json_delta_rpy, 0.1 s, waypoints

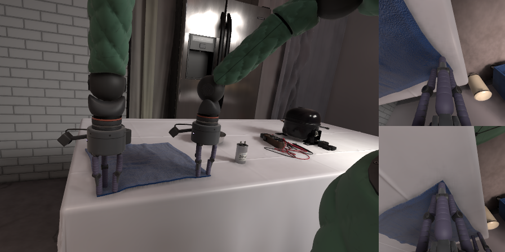R 531 150 16, 0 1 -100, -99 -12 0, 28. L 493 422 16, 0 0 -100, -99 -12 0, 27. Camera -34 449 295, 89 -39 -22, -38 -92 9

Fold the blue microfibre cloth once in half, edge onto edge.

{"right": {"position": {"x": 1.1, "y": 0.7, "z": -3.9}, "rotation": {"roll": -0.3, "pitch": 0.0, "yaw": 0.1}, "grip": 0.16}, "left": {"position": {"x": 1.6, "y": 0.0, "z": -3.9}, "grip": 0.17}}
